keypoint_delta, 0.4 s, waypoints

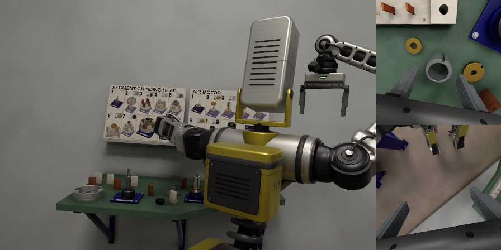R 431 -7 883, 0 100 0, -81 0 59, 110. L 147 349 1329, 0 100 0, -99 0 -12, 66. Base. Camera 418, 0 7 100, 100 -5 0

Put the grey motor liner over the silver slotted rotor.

R500500500 L500533500 B500500500
